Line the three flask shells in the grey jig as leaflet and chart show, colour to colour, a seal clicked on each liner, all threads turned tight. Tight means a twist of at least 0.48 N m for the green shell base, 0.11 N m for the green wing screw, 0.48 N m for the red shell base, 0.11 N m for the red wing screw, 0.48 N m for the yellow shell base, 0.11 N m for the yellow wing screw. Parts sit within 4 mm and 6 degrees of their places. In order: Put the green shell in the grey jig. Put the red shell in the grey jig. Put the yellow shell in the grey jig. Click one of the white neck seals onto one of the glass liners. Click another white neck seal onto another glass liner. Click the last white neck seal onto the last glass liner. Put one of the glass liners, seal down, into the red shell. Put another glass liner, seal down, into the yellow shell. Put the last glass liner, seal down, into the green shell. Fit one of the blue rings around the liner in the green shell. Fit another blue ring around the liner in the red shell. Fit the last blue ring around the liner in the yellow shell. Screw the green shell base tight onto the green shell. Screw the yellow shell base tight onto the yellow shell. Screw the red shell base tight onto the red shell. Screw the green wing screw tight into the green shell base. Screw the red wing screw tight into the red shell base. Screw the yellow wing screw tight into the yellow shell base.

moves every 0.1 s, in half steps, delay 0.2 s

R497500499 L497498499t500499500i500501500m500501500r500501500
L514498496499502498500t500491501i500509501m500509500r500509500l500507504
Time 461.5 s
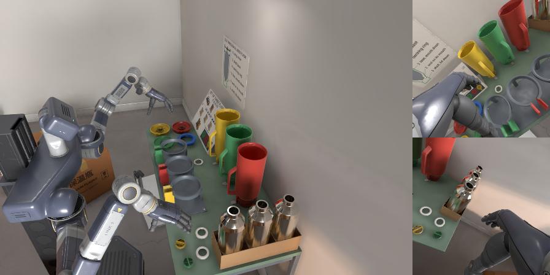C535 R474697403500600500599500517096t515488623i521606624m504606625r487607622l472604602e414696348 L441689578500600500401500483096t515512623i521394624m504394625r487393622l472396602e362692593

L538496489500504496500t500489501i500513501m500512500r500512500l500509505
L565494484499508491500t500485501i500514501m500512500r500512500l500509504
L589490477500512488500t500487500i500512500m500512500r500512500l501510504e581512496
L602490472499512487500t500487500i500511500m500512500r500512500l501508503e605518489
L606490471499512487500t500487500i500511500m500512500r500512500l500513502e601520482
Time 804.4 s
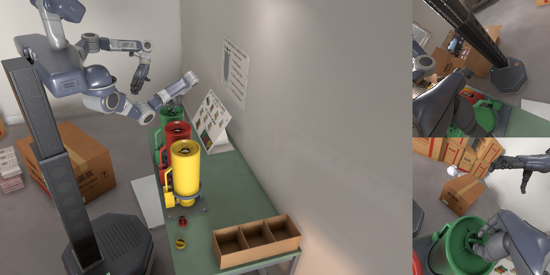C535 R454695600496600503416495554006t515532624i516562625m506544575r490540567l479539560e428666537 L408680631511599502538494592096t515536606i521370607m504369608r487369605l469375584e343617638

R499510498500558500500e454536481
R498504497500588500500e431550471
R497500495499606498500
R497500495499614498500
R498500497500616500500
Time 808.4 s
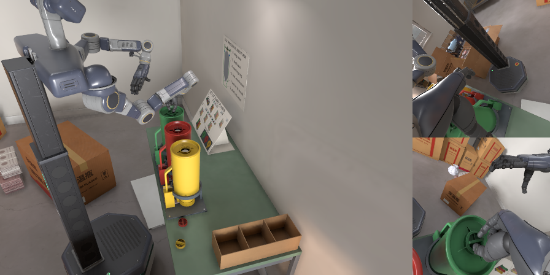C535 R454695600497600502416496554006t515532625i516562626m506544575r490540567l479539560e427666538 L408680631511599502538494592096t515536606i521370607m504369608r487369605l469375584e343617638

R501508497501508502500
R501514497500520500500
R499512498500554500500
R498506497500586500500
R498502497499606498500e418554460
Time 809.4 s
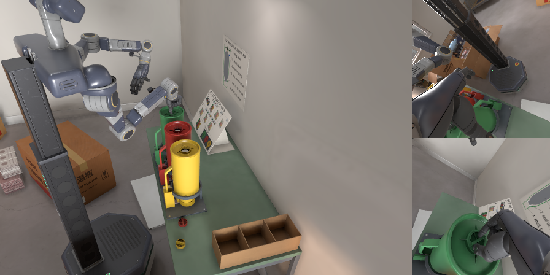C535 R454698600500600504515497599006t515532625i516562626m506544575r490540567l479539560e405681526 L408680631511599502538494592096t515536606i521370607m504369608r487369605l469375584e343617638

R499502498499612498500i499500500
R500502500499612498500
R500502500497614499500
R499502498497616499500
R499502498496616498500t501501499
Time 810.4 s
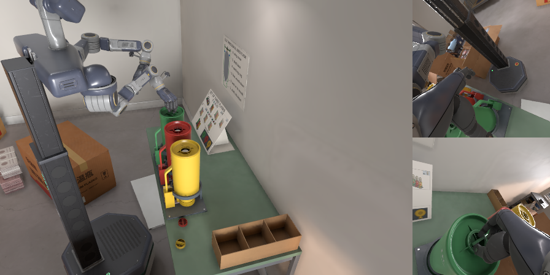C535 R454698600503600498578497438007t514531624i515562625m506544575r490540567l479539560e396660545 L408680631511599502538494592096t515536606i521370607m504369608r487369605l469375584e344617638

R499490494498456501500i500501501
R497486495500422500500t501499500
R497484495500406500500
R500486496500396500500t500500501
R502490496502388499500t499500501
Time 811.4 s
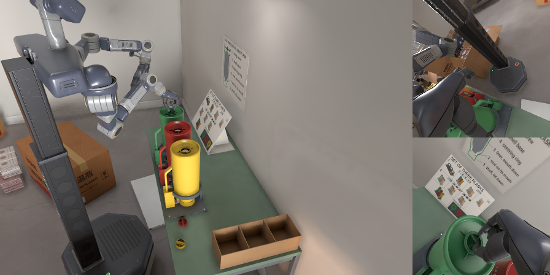C535 R454695600503600501580497559009t515530624i515564626m506544575r490540567l479539560e391679527 L408680631511599502538494592096t515536606i521370607m504369608r487369605l469375584e343617638

R502500496501384502500t500502500i500498500
R502498496502382503500t500505499i501494498m500500499r500500499l500500499
R501498497502382503500t500502500i500499499e581458550
R501498497501382502500
R501498497501386502500i499502501
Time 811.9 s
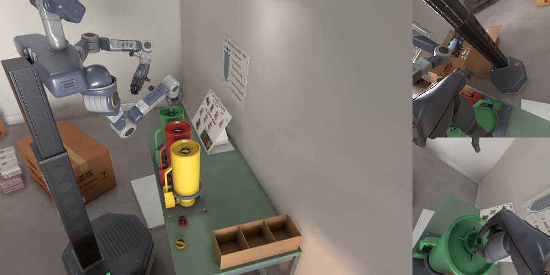C535 R454695600500600503485497599004t515533624i516560625m506544574r490540566l479539560e406679529 L408680631511599502538494592096t515536606i521370607m504369608r487369605l469375584e343617638

R502500496499408503500
R501502495499436503500
R500502493501466502500
hold
hold
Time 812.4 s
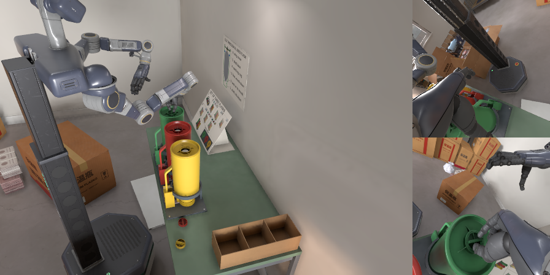C535 R454696600497600502417496556006t515532624i515562625m506544574r490540566l478539559e426666538 L408680631511599502538494592096t515536606i521370607m504369608r487369605l469375584e343617638

hold
R499508498500508500500
R499516498500520500500
R499512498500552500500e459532485
R498504497500584500500e432546475
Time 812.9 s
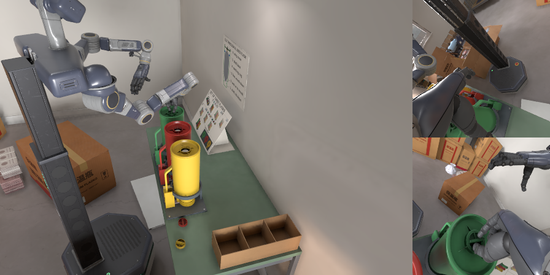C535 R454697600496600503418496558006t515532624i515562625m506544574r490540566l478539559e426666538 L408680631511599502538494592096t515536606i521370607m504369608r487369605l469375584e343617638

R497500495500604500500
R497500495499612498500
R500500496497616499500
R501500497500616500500e428526461
R499500498500614500500
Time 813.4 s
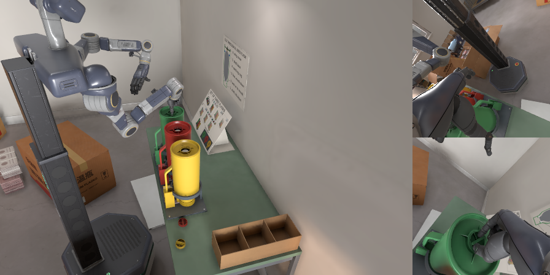C535 R454698600500600503491497600006t515532624i515562626m506544574r490540566l478539559e408679529 L408679631511599502538494592096t515536606i521370607m504369608r487369605l469375584e343617638

R499500498500612500500
R499502498499612498500t500499501
R498500501499612498500
R498500501497614499500i500501500
R499502498497616499500t501500500i500501500
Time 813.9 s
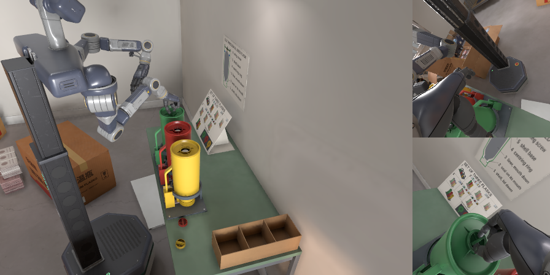C535 R454698600502600503583497555006t515531625i515561625m506544574r490540566l478539559e392681523 L408680631511599502538494592096t515536606i521370607m504369608r487369605l469375584e343617638

R499502498497616499500
R499502498497614499500
R501500497497606499500
R501500497498594501500t502500500
R502498496498562501500t502498500i500502500
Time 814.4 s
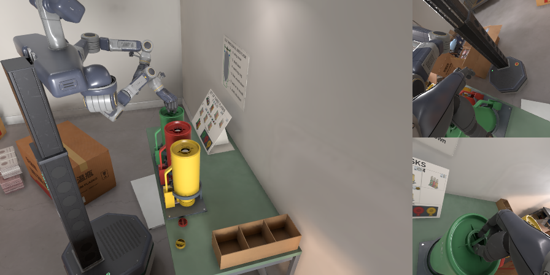C535 R454699600503600499589496454006t514532625i516562625m506544574r490540566l478539559e392665541 L408680631511599503538494592096t515536606i521370607m504369608r487369605l469375584e344617638

R501494495498506501500e506482510
R499490494498458501500
R497486495500426500500
R497484495500410500500
R500488496500398500500t499500500
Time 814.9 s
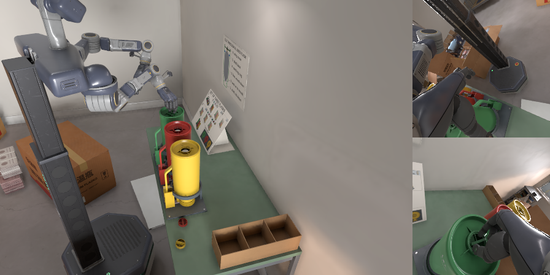C535 R454698600503600498582496443009t516530625i516563625m506544574r490540566l478539559e396656548 L408680631511599502538494592096t515536606i521370607m504369608r487369605l469375584e343617638

R501492497501390502500
R501494495500386500500e493560437
R501496495502388499500
R500498496502390499500
R500498496500390500500
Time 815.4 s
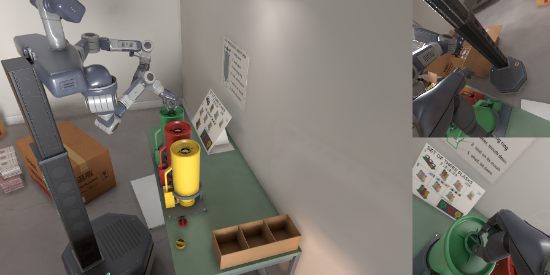C535 R454695600503600501592497538009t515529625i516564625m506544574r490540566l478539559e388675530 L408680631511599502538494592096t515536606i521370607m504369608r487369605l469375584e343617638

R502498496501388502500
R502500496502388503500t500502500i499499500
R502500496501386502500t500505499i500497499e567476539
R501498497501384502500t501512497i501490497m500500498r500500498l500500499
R499498498500384504500t500505499i500496499m500499500r499500500l501500500
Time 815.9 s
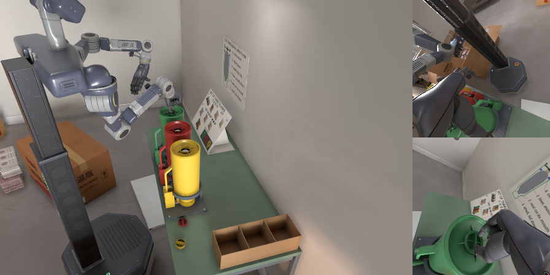C535 R454695600501600503513497599008t515530625i515563625m506544574r490540566l478539559e400681526 L408680631511599502538494592096t515536606i521370607m504369608r487369605l469375584e343617638

R501498497499384503500t501508498i501492498m500500498r500500498l501500498
R502498496501400502500t499494502i499505502m500500502r500500501l500500501
R503502493500426504500r500500501l500500501e561450529
R500502493499456503500
Rt500497500
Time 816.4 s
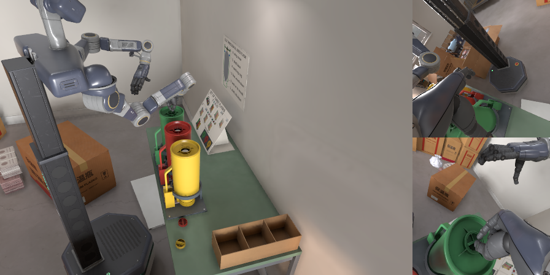C535 R454696600497600503424496564000t515537624i516558624m507544573r490540565l479539559e421669537 L408680631511599502538494592096t515536606i521370607m504369608r487369605l469375584e343617638

R500498496
R500498496500500500500
hold
R501506497500504500500
R501514497500510500500
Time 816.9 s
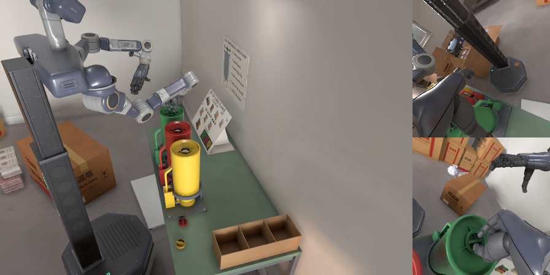C535 R454696600496600502416496554006t515532624i515561625m506544575r490540566l479539560e426665540 L408679631511599502538494592096t515536606i521370607m504369608r487369605l469375584e343617638

R498514497500534500500
R498508497502570499500
R498504497502598499500
R499500494500612500500e412550457
R500500496498616501500
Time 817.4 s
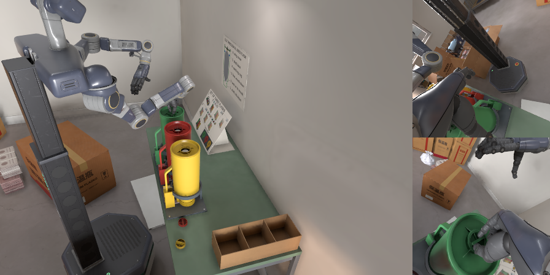C535 R454699600498600503442496581005t514532624i515562625m506544575r490540566l479539560e419671536 L408680631511599502538494592096t515536606i521370607m504369608r487369605l469375584e343617638

R501502497500618500500
R501500497499614498500t501499501
R499500498499610498500e438504481
R499500498500608500500
R497502499499610498500t501499500
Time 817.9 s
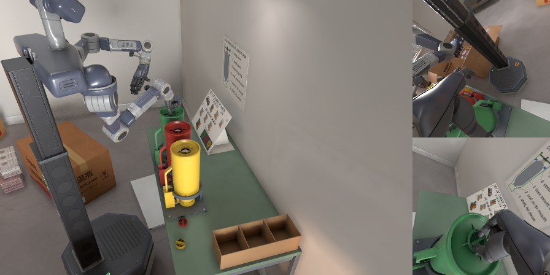C535 R454699600501600503544497590006t514532624i515562625m506544575r490540566l479539560e398682524 L408680631511599502538494592096t515536606i521370607m504369608r487369605l469375584e343617638

R499502498499612498500
R499502498497614499500
R500502500497616499500i500501500
R500500500497616499500t501500500
R501500497499610498500
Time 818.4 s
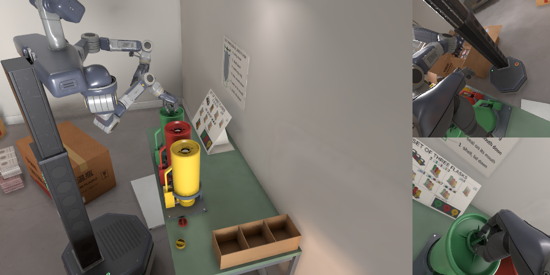C535 R454699600503600501600497506006t515531624i515562625m506544575r490540566l479539560e387674531 L408680631511599502538494592096t515536606i521370607m504369608r487369605l469375584e343617638

R501500497500598500500
R501500497498586501500t501498500i499502500
R501496497498540501500i499503500
R500494496500484500500t502498500i500502500
R497490495501440502500e446550465
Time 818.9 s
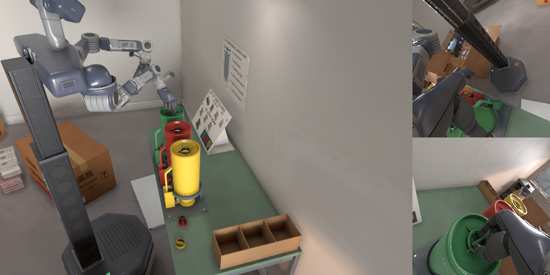C535 R454699600503600497567496426008t514531624i515562625m506544575r490540566l479539560e399653550 L408680631511599502538494592096t515536606i521370607m504369608r487369605l469375584e344617638

R497484495501414502500e439566448
R499484494500402500500t500499500e450572436
R500490496500392500500t499500500
R502494496500386500500
R502496496502386499500
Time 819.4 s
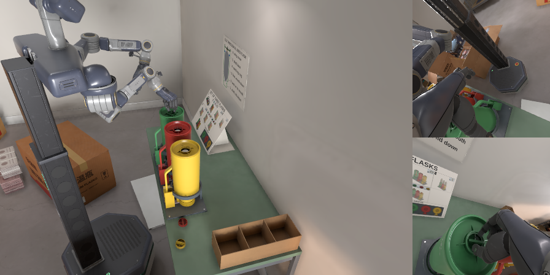C535 R454696600503600500599497486009t516529624i516564625m507544575r490540566l479539560e388665540 L408679631511599502538494592096t515536606i521370607m504369608r487369605l469375584e343617638

R501496495502388499500
R500498496500390500500
R501498497500390500500
R501500497501388502500e554500517
R501500497502388503500
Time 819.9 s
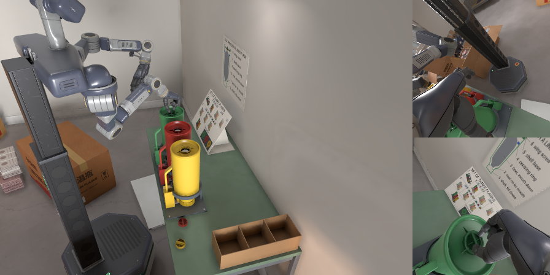C535 R454696600503600502561497579009t516529624i516564625m507544575r490540566l479539560e390679526 L408679631511599502538494592096t515536606i521370607m504369608r487369605l469375584e343617638

R501498497502386503500t500509498i501492498m500500498r500500499l500500499
R501498497501384502500t500502500i500498500m500500499r500500501l501500500e588458550
R501498497501382502500t500512497i501489497m500500498r500500499l500500499
R501498497502388503500t499497501i499503501m500500501r500500501l500500501
R503500493499412503500t501508498i501492498m500500499r500500499l500500499
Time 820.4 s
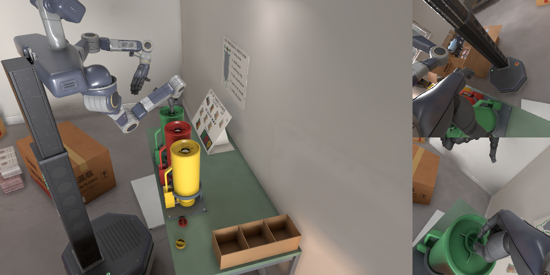C535 R454696600499600503460497591003t515534624i516560625m507544574r490540566l479539559e409675533 L408680631511599502538494592096t515536606i521370607m504369608r487369605l469375584e343617638

R503502493499442503500t500494502i499506502m500500501r500500501l500500501
R500502496501472502500
hold
R499498494
hold
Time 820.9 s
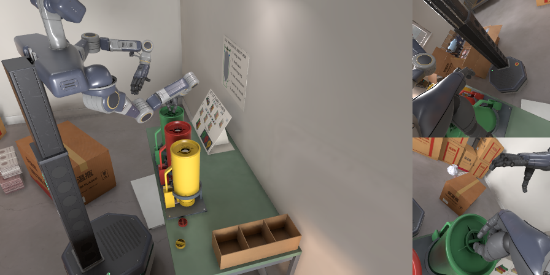C535 R454697600496600503416495554004t515533624i516560625m507544574r490540566l478539560e425665539 L408680631511599502538494592096t515536606i521370607m504369608r487369605l469375584e343617638

R501500497
R501508497500506500500
R500514496500518500500
R499510494500542500500e465526488
R500504493500564500500e446536483
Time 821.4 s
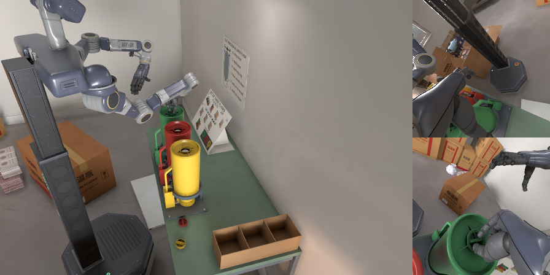C535 R454698600496600503418495557006t515532625i515562626m507544574r490540566l478539560e425665539 L408680631511599502538494592096t515536606i521370607m504369608r487369605l469375584e343617638

R501500490500580500500
R502500487497588499500
R503500486499590498500t501498500
R503500486500590500500e433532458
R503500489500592500500t501497500e436524463
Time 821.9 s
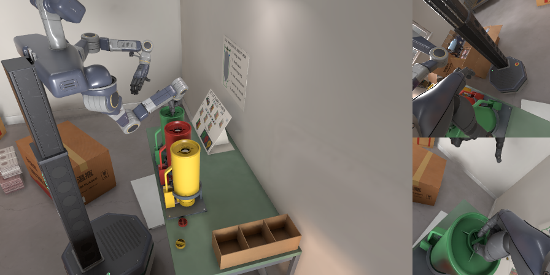C535 R454699598499600503472496596005t514533624i515562626m507544574r490540566l478539560e410676533 L408680631511599502538494592096t515536606i521370607m504369608r487369605l469375584e343617638

R502500492500592500500e443516467
R502500492499592498500t502496501i499498499
R500500493497592499500t503495501
R501502495497594499500i499497499
R502502496499594498500t505495501
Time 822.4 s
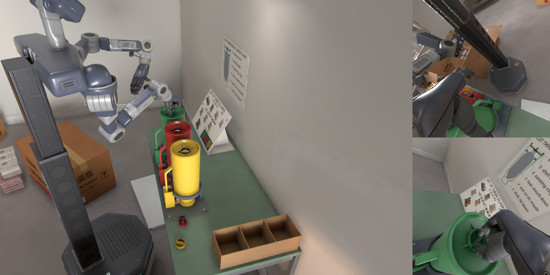C535 R454699598502600504554496584005t513534623i516563626m507544574r490540566l478539560e394682523 L408680631511599502538494592096t515536606i521370607m504369608r487369605l469375584e343617638

R502502496499594498500t505498501
R502500496497590499500t505506499i500493498m500500499r500500498l501500498
R502500496497574499500t507513497i501489496m500500497r500500497e490458550
R504500495497552499500t508516496i501486495l501500497
R503500493498528501500t510511498i500492497m500500497r500500497l501500497
